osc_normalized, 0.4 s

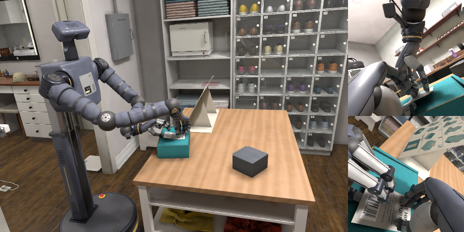R 636 -27 930, 3 -1 -100, 9 100 -1, 29, tips 15 25 124, 21 67 126, 4 69 126, -12 70 122, -28 72 109. L 562 -35 941, 85 11 -52, -50 -17 -85, 29, tips 15 -25 123, 23 -68 125, 7 -68 125, -10 -41 63, -22 -40 57. Base. Camera 956 -1265 1523, -25 90 -36, 97 24 -7

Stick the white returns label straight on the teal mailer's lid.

[0.000, 0.000, 0.000, 0.000, 0.000, 0.000, 0.28, 0.000, 0.000, 0.000, -0.001, 0.012, -0.003, 0.001, 0.006, 0.002, 0.000, 0.000, 0.000, 0.000, 0.000, 0.000, 0.005, 0.001, 0.009, 0.000, 0.000, 0.000, 0.11, 0.001, 0.010, 0.000, 0.000, 0.000, 0.000, -0.006, -0.003, -0.001, 0.000, -0.001, 0.007, -0.004, 0.000, 0.006, 0.000, 0.000, 0.000]
